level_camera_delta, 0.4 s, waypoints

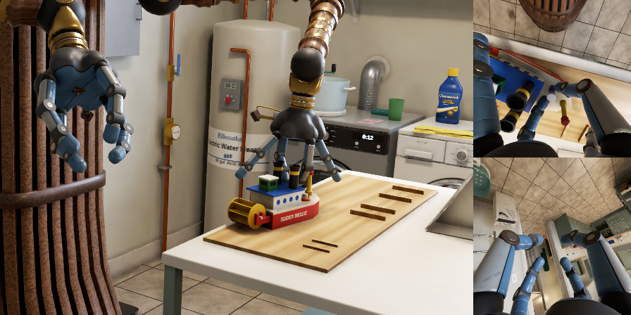R -201 219 1010, 34 67 -66, 65 -68 -35, 56, tips 0 -38 179, 38 0 179, 0 38 179, -38 0 179. L 154 411 1635, -8 100 -4, -47 0 88, 23, tips 0 21 179, 141 0 162, 0 -22 178, -139 0 164. Base. Camera 498, 1 22 98, 100 -6 0

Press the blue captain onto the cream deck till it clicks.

R500500500500500500499i500500500m500500500r500500500 L501480500500500500499t500500500i506500495m500499500r494500494 B500500500
